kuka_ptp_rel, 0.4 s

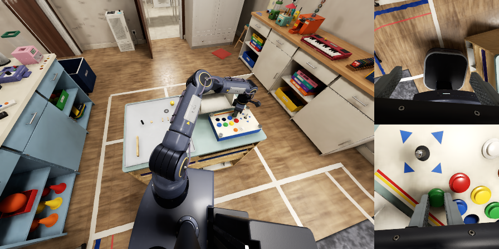R joints 107 54 -50 61 57 71 44, -286 -644 75, 0 0 -100, 31 95 0, 23. L joints -23 17 2 86 -19 86 28, 424 131 377, 0 0 -100, 0 -100 0, 110. Torso joints 474. Base. Head -83 57. Camera -21 -72 755, 7 -55 -83, -99 -12 0

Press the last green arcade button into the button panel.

R: PTP_REL {A1 0.15, A2 0.84, A3 0.51, A4 -0.25, A5 0.25, A6 -0.72, A7 0.03}
R: GRIP(0.0)
L: PTP_REL {A1 -0.10, A2 0.02, A3 0.04, A4 -0.08, A5 -0.02, A6 0.10, A7 0.11}
